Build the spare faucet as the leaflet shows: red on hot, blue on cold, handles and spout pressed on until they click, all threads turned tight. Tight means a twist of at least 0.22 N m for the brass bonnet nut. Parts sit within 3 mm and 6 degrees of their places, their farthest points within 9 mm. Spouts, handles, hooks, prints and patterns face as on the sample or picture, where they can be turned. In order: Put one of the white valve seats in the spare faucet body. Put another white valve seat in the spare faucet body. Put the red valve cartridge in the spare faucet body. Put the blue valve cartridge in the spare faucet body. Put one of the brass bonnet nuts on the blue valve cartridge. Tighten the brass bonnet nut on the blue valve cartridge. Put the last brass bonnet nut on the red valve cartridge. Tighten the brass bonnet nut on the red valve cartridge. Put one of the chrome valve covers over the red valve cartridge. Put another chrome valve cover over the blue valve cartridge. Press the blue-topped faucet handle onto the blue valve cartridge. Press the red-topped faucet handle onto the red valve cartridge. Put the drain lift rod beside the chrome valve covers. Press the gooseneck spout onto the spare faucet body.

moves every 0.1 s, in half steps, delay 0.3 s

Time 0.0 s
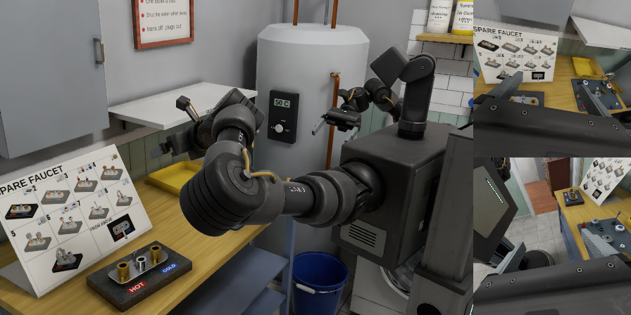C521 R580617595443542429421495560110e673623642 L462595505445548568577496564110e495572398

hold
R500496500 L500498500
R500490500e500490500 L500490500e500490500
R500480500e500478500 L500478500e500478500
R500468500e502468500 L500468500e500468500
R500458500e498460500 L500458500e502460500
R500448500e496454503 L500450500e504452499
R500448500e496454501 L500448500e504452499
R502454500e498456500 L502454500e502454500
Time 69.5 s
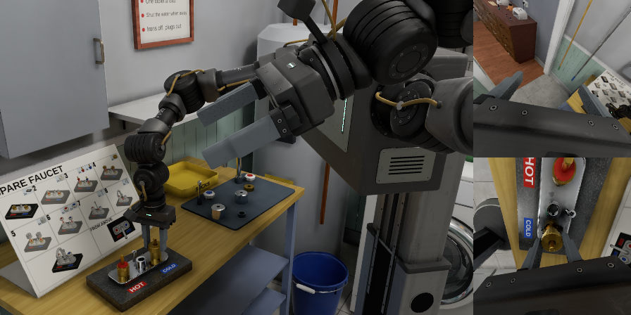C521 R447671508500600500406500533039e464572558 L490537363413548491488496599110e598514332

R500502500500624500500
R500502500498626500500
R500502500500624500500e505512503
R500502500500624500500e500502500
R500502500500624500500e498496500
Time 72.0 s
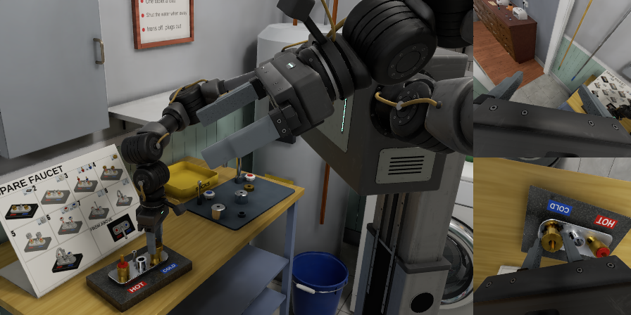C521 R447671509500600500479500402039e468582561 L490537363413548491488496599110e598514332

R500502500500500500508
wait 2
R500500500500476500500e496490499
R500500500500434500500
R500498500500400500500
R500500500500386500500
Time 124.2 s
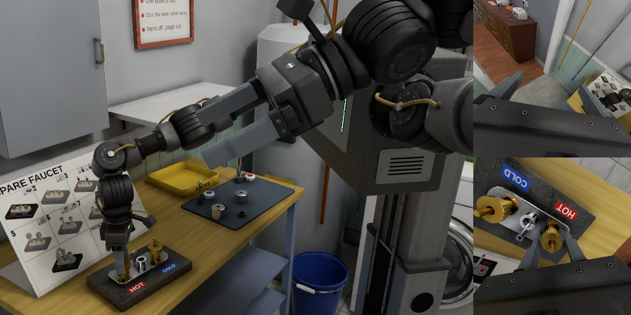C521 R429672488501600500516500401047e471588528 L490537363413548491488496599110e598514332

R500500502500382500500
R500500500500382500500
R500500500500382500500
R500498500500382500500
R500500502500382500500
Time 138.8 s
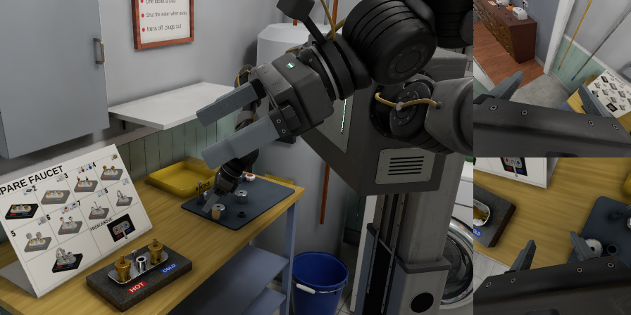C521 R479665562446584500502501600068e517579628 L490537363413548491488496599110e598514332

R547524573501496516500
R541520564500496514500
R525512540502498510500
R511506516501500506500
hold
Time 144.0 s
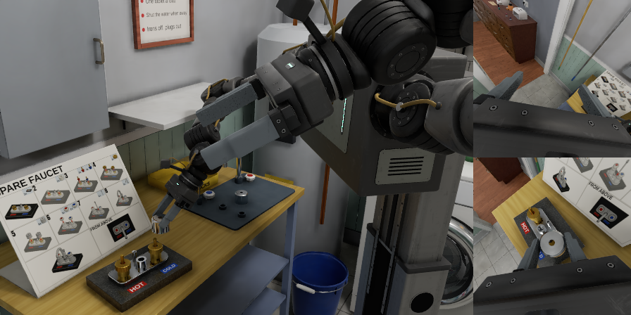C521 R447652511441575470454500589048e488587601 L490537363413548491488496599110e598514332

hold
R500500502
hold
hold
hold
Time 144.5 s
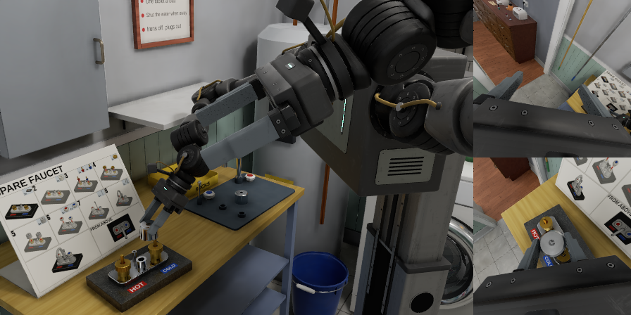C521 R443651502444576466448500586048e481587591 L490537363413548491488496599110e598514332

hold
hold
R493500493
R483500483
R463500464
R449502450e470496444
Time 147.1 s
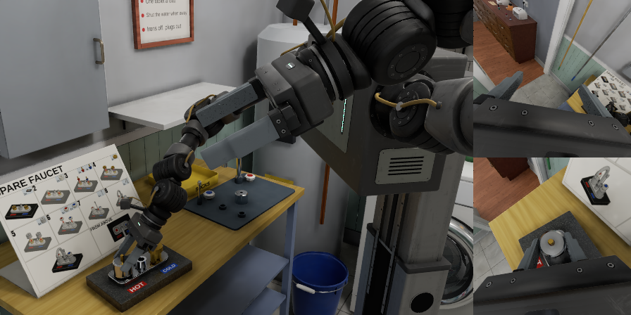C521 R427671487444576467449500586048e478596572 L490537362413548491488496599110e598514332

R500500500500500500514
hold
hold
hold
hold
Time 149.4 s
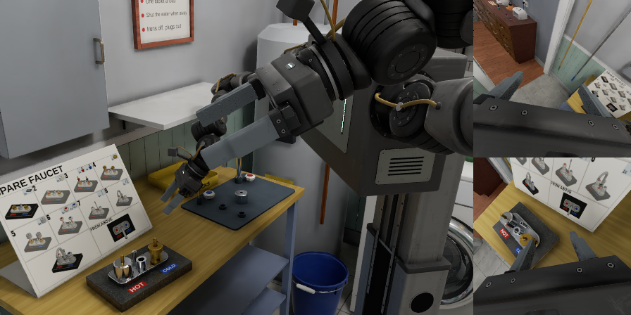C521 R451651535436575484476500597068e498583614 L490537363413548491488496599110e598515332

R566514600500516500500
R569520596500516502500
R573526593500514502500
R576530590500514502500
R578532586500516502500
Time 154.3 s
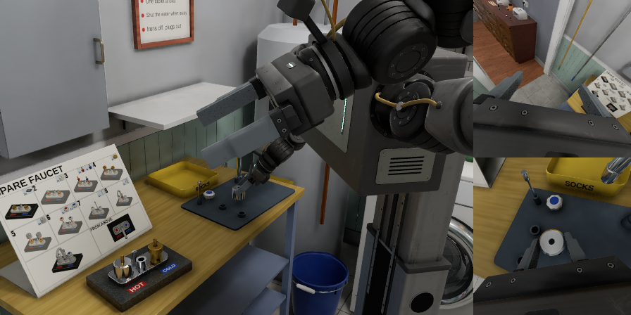C521 R503672603435575507511500599048e540573637 L490537363413548491488496599110e598514332

R435472395498474500500
R435470393500474500500
R437472395500474500500
R437472395500474500500e454518481
R437472395498474500500e445516477
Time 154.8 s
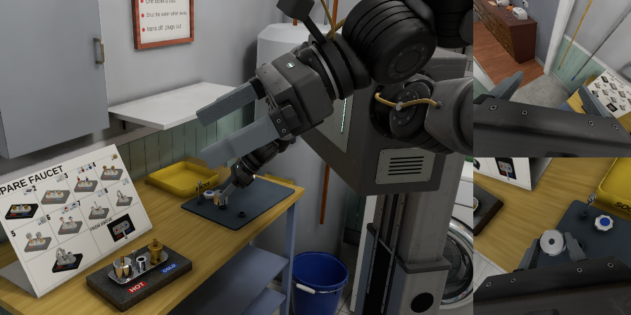C521 R487665578434575493490500599048e535576635 L490537363413548491488496599110e598514332

R438472397500474500500
R437472395500474500500
R437472393500474500500
R440472397500474500500
R445474404500474498500
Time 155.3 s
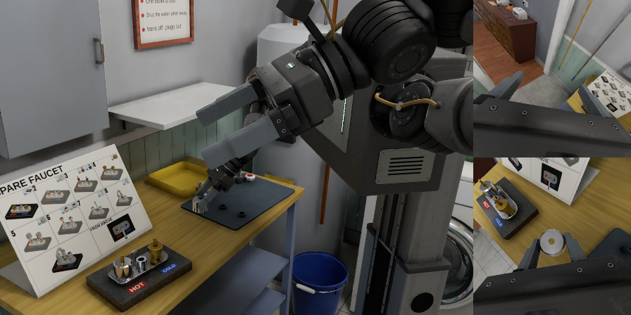C521 R470657549437575478466500594048e520582628 L490537363413548491488496599110e598514332

R457480426500480498500
R471486450500486498500
R488492476
R496496490
hold
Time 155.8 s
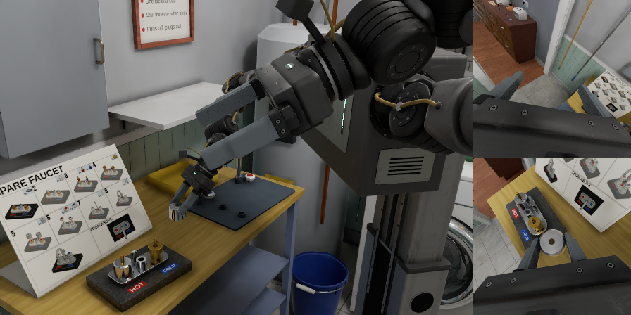C521 R457652528443575467450500587048e503583618 L490538362413548491488496599110e598514332

hold
hold
hold
hold
hold
R494500491
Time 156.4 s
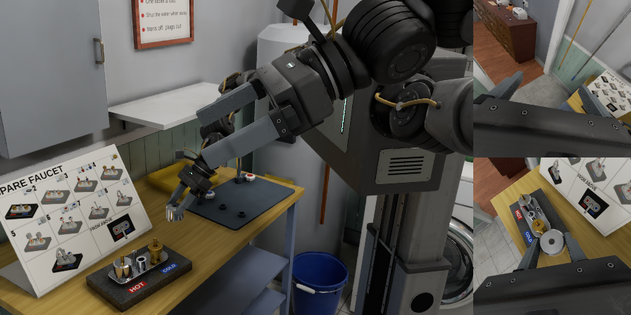C521 R457651527443575466449500586048e502583617 L490537363413548491488496599110e598514332

R486500476
R471502452e456512457
R462504433e442516437
R456504422e437518426
R459506426e445520426
R468512445e464518445
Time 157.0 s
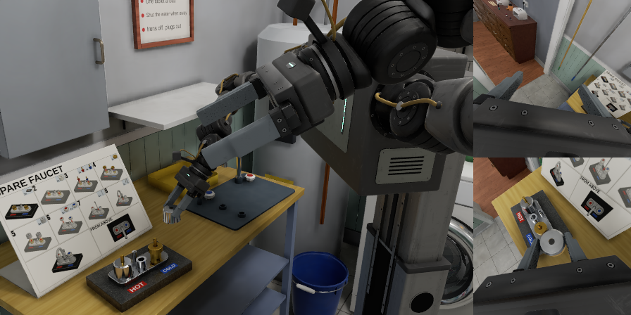C521 R454652523443575466449500586048e498585613 L490537363413548491488496599110e598514332

R483518470
R494524491500500502500
R500530498
R500532500
R500532500
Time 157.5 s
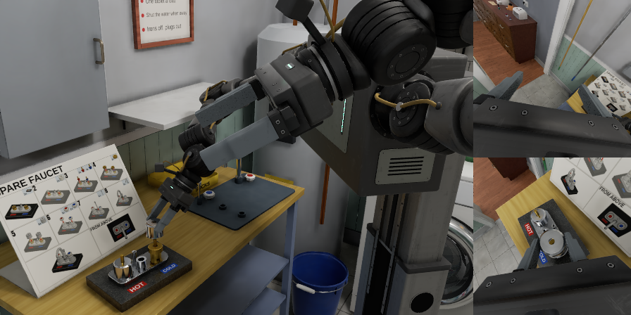C521 R445655508443575466449500586048e487590598 L490538362413548491488496599110e598514332

R502532500
R500530500
R500526502
R502524502
R500524500
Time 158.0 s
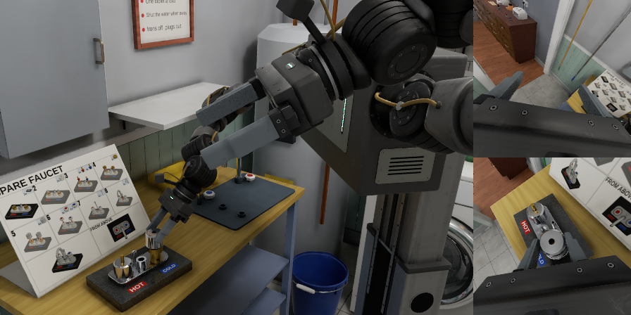C521 R445663508443575467449499586048e490595597 L490538362413548491488496599110e598514332

R500526500
R500526500
R502522500
R500512500
hold
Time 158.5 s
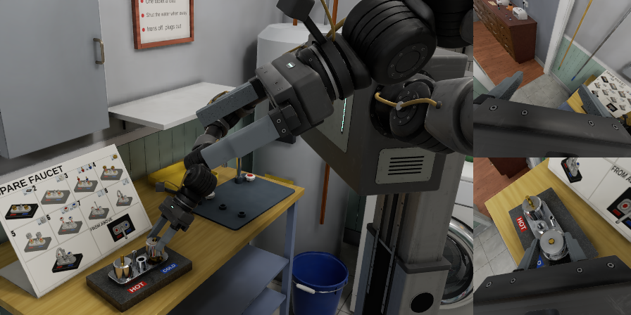C521 R445668508443575467449499586048e491597596 L490537363413548491488496599110e598514332

hold
hold
R500502500500500500514
hold
hold
hold
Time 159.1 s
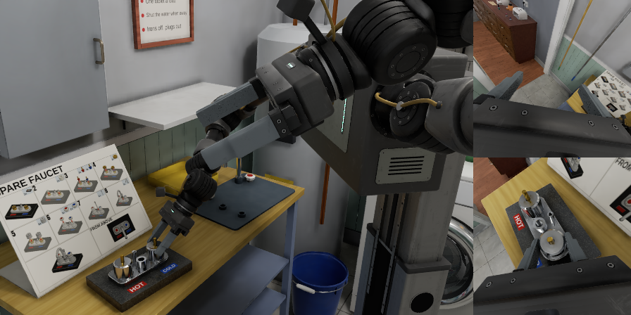C521 R445671508443575466449500586048e492599595 L490537363413548491488496599110e598514332

hold
hold
R517496507500504500500
R537494516500510500500
R570490529500520500500
R588486538500528500500
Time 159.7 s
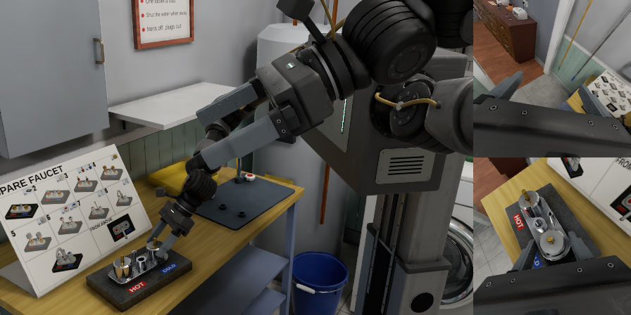C521 R445672508443575466449500586062e492599595 L490537363413548491488496599110e598514332

R584488540500528500500
R561492536500522500500e544534511
R547494535500518500500e547542500
R540494532500518500500e550554485
R542494542500520502500e558568474
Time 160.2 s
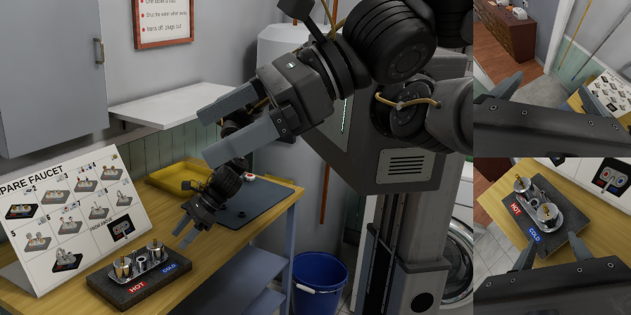C521 R463669515438575477465500594062e500603600 L490537363413548491488496599110e598514332

R543496562500524502500e589576477
R541500584500528502500e621570495
R534504606500534500500e628544525
R525504622502536502500e617514541
R516500631502536502500e604490549
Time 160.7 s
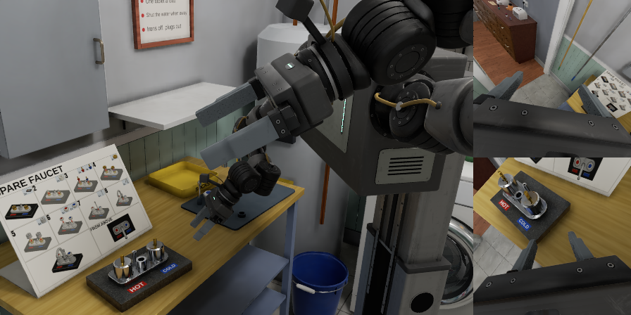C521 R473667526435575487481501598062e514615598 L490538362413548491488496599110e598514332

R515498633502536502500e591476555
R512498632502536502500e576460562
R514500631502536502500e564446564
R514500631500536500500e548432567
R516502631500536500500
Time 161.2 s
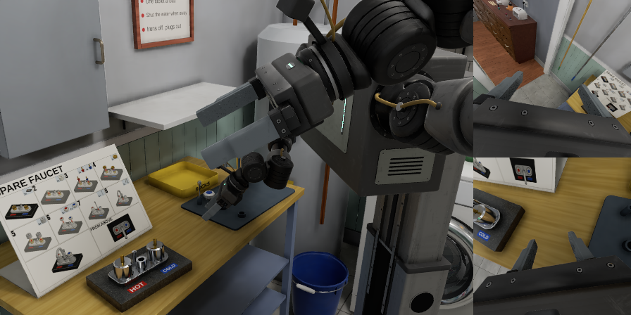C521 R479667555434575507511501599062e541618608 L490537363413548491488496599110e598515332

R514502629500536500500
R512502630500534500500
R506512627500536500500
R498524620500538500500
R492530593500534500500
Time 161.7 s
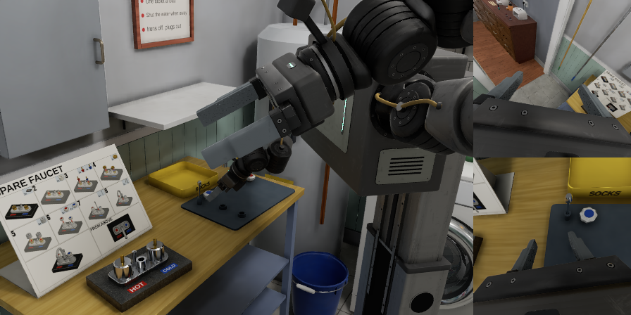C521 R483667587439575526540500592062e549600625 L490537363413548491488496599110e598514332

R486530561500524500500
R489522528498514498500
R495512509
R500502500
R502500498500500500500
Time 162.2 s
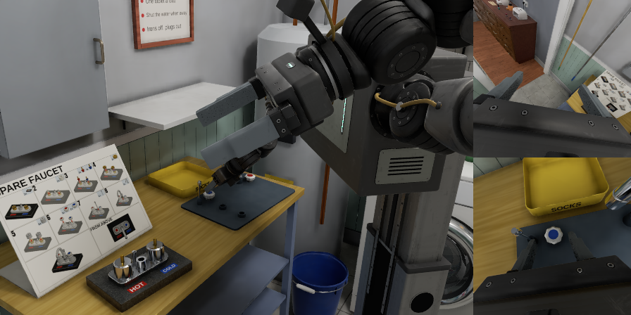C521 R482673611448575541562500579062e543582634 L490537363413548491488496599110e598514332

hold
hold
hold
R494506503
R489516508
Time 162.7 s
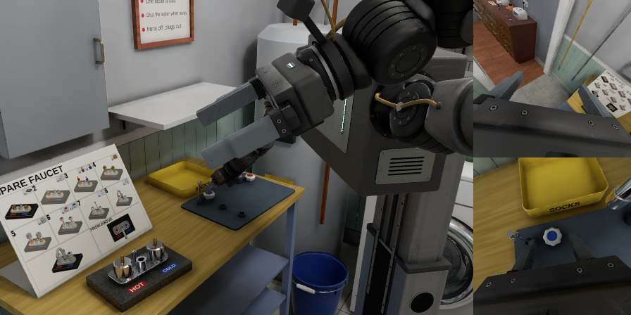C521 R481674611449575541563500578062e543582634 L490537363413548491488496599110e598514332

R482530513
R480542516
R484540513
R493528505
R498514500
hold
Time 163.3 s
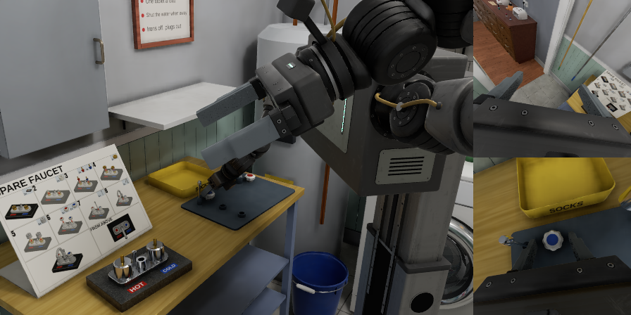C521 R478679613449575542563500578062e543585633 L490537363413548491488496599110e598514332

hold
R500500500
hold
R500500500500500500460
R500500500500500500460
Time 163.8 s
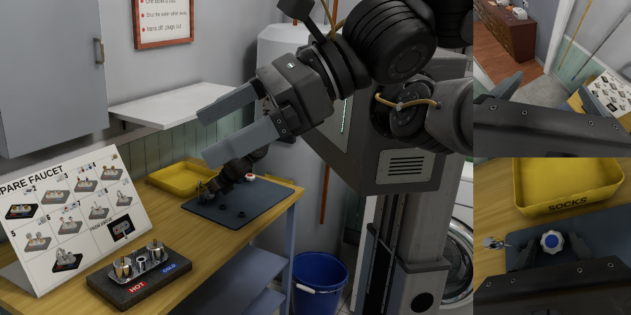C521 R477683614449575541563500578062e543588631 L490537363413548491488496599110e598514332

R500500500500500500460
R500500500500500500460
R500498500500500500490
R500498500500500500490
R500500500500500500490
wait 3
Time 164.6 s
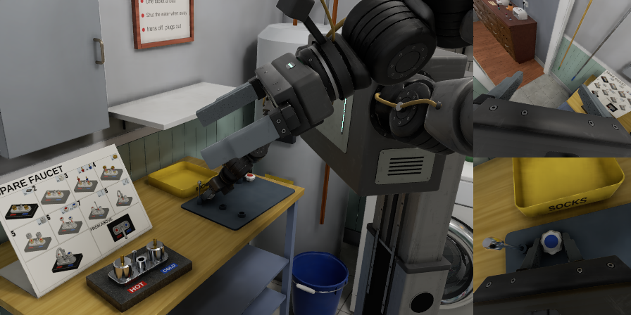C521 R477683614449575541563500578041e543588632 L490537363413548491488496599110e598514332

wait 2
R500482500
R506466499
R530464497500494500500
R555470487500486500500
R555476456500474500500
R533476421500468500500
R499476397500466502500
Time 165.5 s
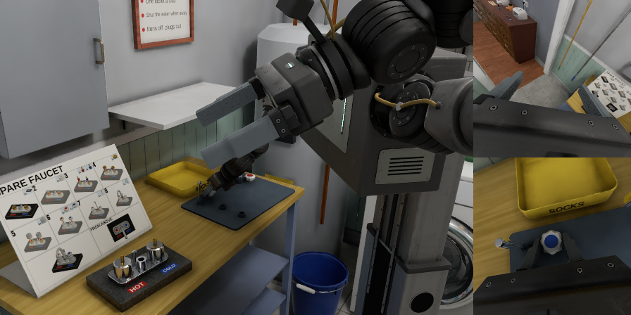C521 R479679614448575541562500578041e543584634 L490537363413548491488496599110e598514332

R468474386500470502500
R451474383500472502500
R449474381500472500500
R449474383500472500500
R450472385500472500500
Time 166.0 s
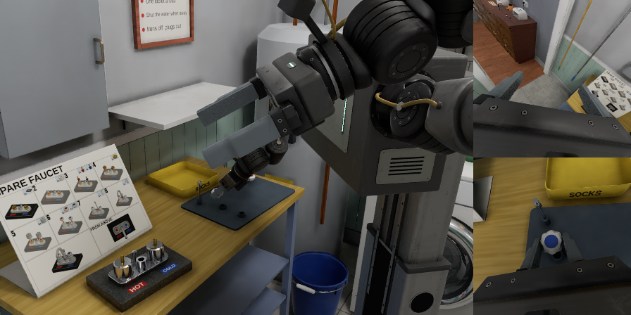C521 R483672592439575526539500592041e546593629 L490537363413548491488496599110e598514332

R449472383500472500500
R452472384500472500500
R451472383500472500500
R451472383500472500500e447544440
R451474383500472500500e444534445
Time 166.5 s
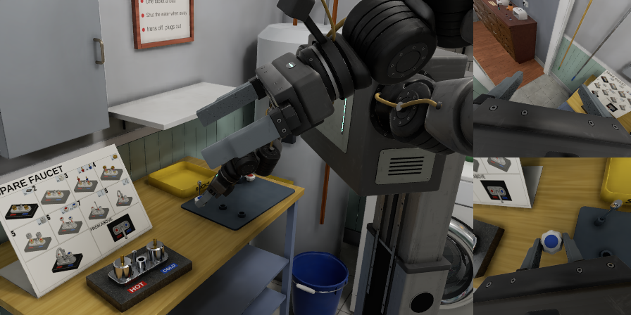C521 R472666567436575513519500598041e542607619 L490537363413548491488496599110e598514332

R454474384498472502500e462534446
R455472382498472500500e500556427
R461472389498474500500e529576400
R470480418500480500500
R482488444500486500500
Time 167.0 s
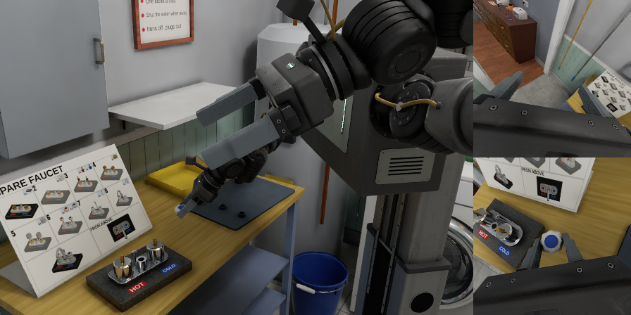C521 R459660538434575498496500600041e531618604 L490538363413548491488496599110e598514332

R489494473
hold
hold
hold
R502500500
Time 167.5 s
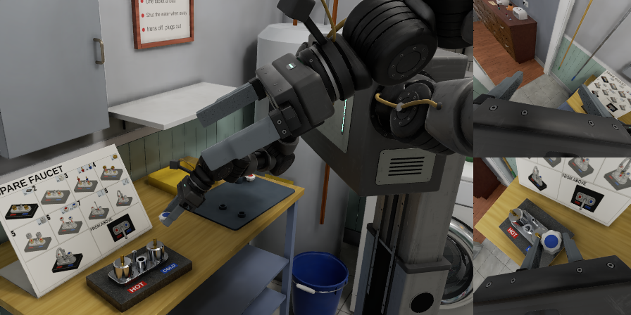C521 R452655519435575488481499598041e535632585 L490538362413548491488496599110e598514332

hold
hold
hold
hold
R494500489
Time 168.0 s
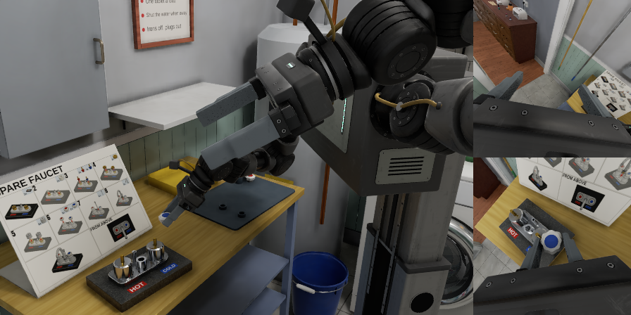C521 R452655519435575488481500598041e535631585 L490537363413548491488496599110e598514332

R486502476
R472504456
R468508443498498498500
R471512450
R487518470
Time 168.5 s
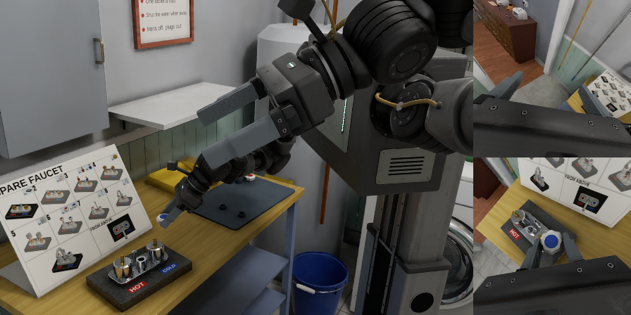C521 R450655516435575488481500598041e531630585 L490537363413548491488496599110e598514332

R494514491
R500512498
R500510502
R500508500
R500508500
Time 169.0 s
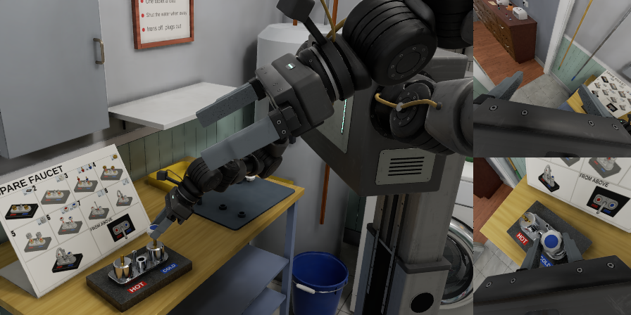C521 R445659508436575486480501598041e524631579 L490537363413548491488496599110e598514332

R500510500
R500510500
R500510500
R500506500
hold
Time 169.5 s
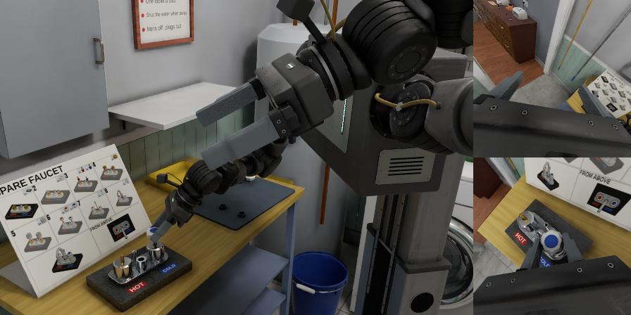C521 R445661508436575486480501598041e524631579 L490537362413548491488496599110e598514332

hold
hold
R500500500
R500504500
R500512500
R500518500
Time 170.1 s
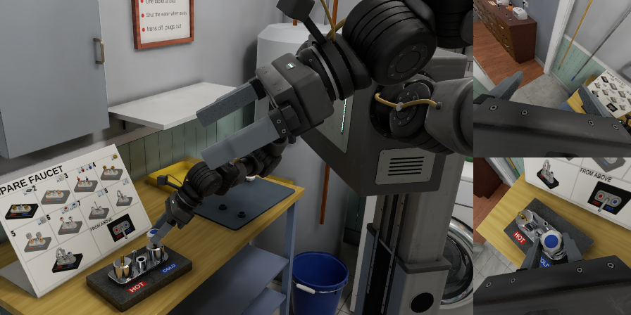C521 R445662508436575486480501598041e523630580 L490537363413548491488496599110e598514332

R500520500
R500518500
R500520500502500498500
R500526500
R500530500501500494500
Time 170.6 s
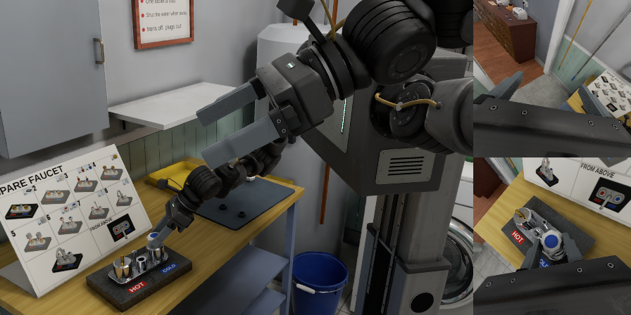C521 R445665508435575486480501598041e523630580 L490537363413548491488496599110e598514332

R500530500501500494500
hold
hold
hold
R500520500501500496500
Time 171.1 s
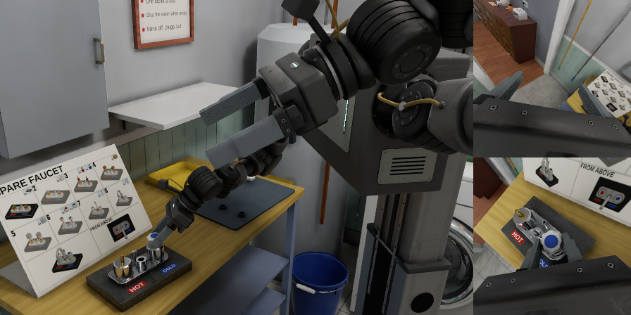C521 R445665508435575486480501598041e523630580 L491537363413548491488496599110e598514332

R500510500
R500502500502500498500
R500494498
hold
R500492498
hold
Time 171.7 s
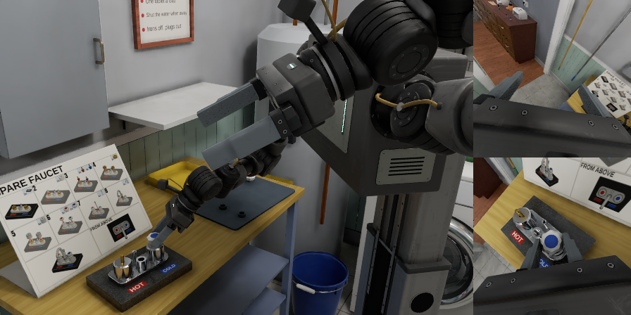C521 R445665508435575486480501598041e523630581 L490538363413548491488496599110e598515332

hold
R500492500500500502513
hold
hold
hold
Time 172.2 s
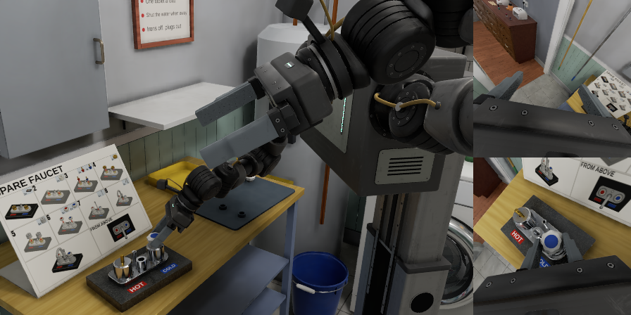C521 R445665508436576486480501598041e523630580 L490537363413548491488496599110e598514332

R500502500
hold
hold
hold
hold
